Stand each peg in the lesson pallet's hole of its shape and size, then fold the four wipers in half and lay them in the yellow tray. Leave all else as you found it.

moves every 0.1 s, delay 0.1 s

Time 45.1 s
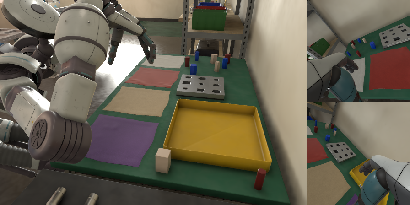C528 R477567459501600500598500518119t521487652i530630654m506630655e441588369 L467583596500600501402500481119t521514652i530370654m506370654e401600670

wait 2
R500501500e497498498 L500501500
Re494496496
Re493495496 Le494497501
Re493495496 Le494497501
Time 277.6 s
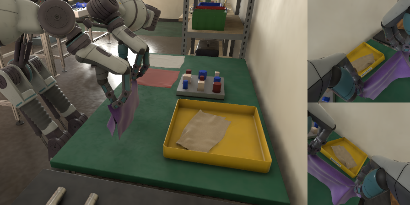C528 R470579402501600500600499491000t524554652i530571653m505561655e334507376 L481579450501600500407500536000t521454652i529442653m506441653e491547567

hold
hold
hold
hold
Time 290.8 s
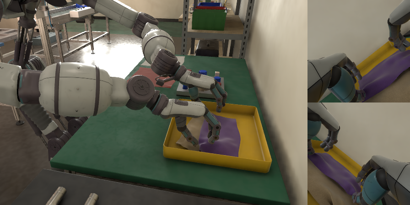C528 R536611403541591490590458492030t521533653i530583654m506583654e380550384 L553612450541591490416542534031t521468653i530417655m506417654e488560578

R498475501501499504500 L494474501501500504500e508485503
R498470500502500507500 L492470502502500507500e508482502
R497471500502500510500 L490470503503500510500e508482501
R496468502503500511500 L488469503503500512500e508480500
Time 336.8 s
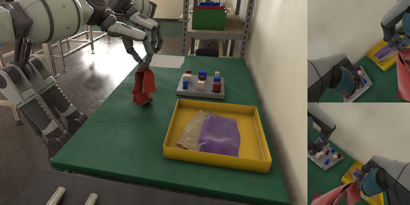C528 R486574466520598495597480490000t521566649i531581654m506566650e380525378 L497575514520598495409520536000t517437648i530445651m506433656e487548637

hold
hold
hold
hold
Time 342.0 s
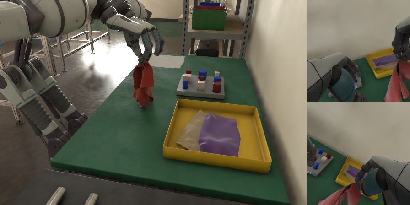C528 R486567466518598495590481461000t521566649i532581654m506566650e390526380 L492577511511592462403518514054t521480653i530405655m506404655e478560646

R501494500502515501500 L497503498490496503500
R501494500502515501500e522500507 L497505498490496503500
R501495501502514500500 L497505498491496502500
R500495500501514500500 L497504497491496502500
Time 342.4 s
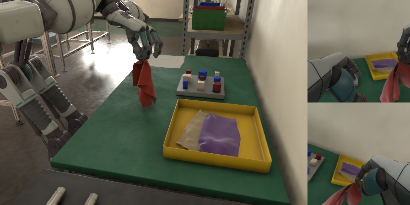C528 R486564466517598496580483443000t521567648i532581654m506566650e398527383 L490578509510586451401515506054t521480653i530405655m506404655e473566648

R500495500502515501500 L497505497490496503500
R501494500502515501500e523495509 L498505497490496503500e489511506
R502494500502515501500m501497499e522487508 L498506498491496503500
R502494500502515501500e521483507 L498505498491496503500
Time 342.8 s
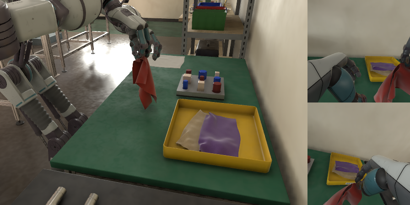C528 R486562466516599496566486427000t521567648i532581654m506566651e407525387 L489580508510579440401511498054t521480653i530405655m506404655e469571650

R501494500502515501500e520481507 L498505498490496503500
R501495500502514501500e519476507 L498506498490496503500
R502494499502514501500e518467507 L499505498490496503500
R501494499502514501500e516463506 L499506498491496503500
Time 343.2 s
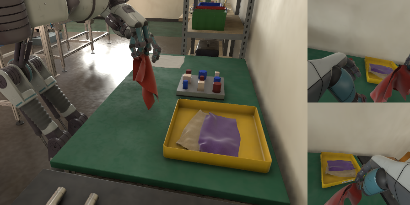C528 R486560466515599496550489414000t521567648i532581654m506566651e414515389 L489582506510571430401506491054t521480653i530405655m506404655e463576653

R501494499502513501500e513466506 L499506498492496502500
R501495499501511501500e511473506 L499505498493497502500
R502496499501509501500e509479506 L499503498494498502500
R501498500501506501500e506485504 L499503499496498501500
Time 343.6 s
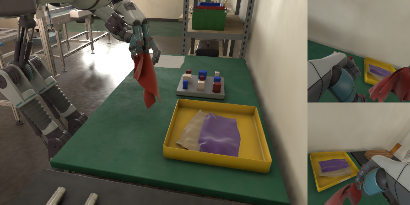C528 R487558466514599496535492407000t521567648i532581654m506566651e419504392 L488583505511564424401501487054t521480653i530405655m506404655e458580654

R501498500501505500500 L500501499497498500500
L500502499498499501500
hold
hold
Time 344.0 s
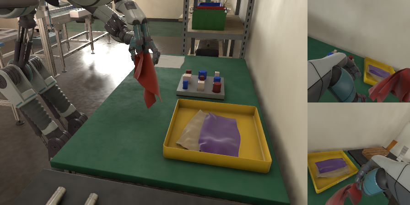C528 R487558466514599497531493405000t521567648i532581654m506566651e420502392 L488584505512561422401500485054t521480653i530405655m506404655e457582654

hold
hold
hold
hold
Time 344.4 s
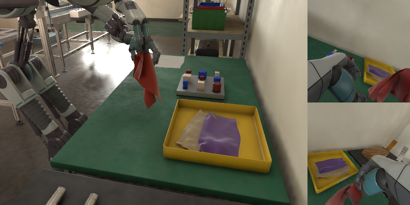C528 R487558466514599497531493405000t521567648i532581654m506566651e420502392 L488584505512561422401500485054t521480653i530405655m506404655e457582654

hold
hold
hold
hold
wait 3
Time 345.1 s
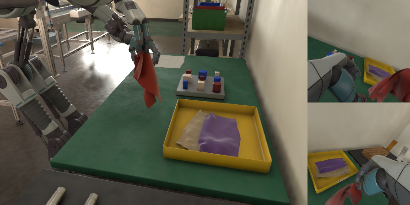C528 R487558466514599497531493405000t521567648i532581654m506566651e420502392 L488584505512561422401500485054t521480653i530405655m506404655e457582654

hold
hold
hold
hold
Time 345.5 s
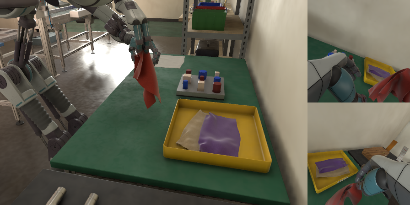C528 R487558466514599497531493405000t521567648i532581654m506566651e420502392 L488584505512561422401500485054t521480653i530405655m506404655e457582654

hold
hold
hold
hold
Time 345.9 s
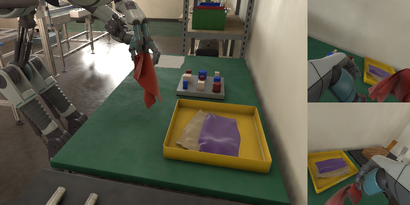C528 R487558466514599497531493405000t521567648i532581654m506566651e420502392 L488584505512561422401500485054t521480653i530405655m506404655e457582654

hold
hold
hold
hold
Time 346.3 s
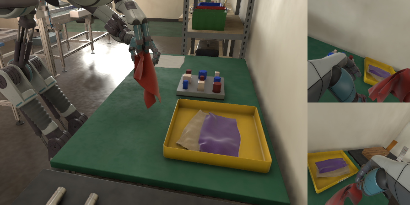C528 R487558466514599497531493405000t521567648i532581654m506566651e420502392 L488584505512561422401500485054t521480653i530405655m506404655e457582654

hold
hold
hold
hold
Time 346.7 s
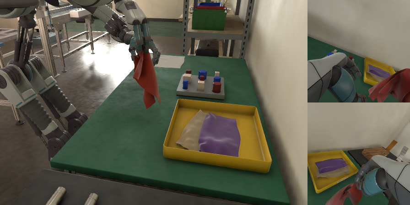C528 R487558466514599497531493405000t521567648i532581654m506566651e420502392 L488584505512561422401500485054t521480653i530405655m506404655e457582654

hold
hold
hold
hold
